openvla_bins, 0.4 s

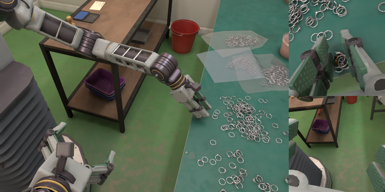R -135 111 511, 10 -33 94, 85 52 9, 112. L 217 53 852, 66 66 37, -40 72 -56, 22. Camera 700, 0 -68 -74

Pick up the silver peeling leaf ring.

128 128 128 128 128 128 255 128 118 113 128 128 128 38
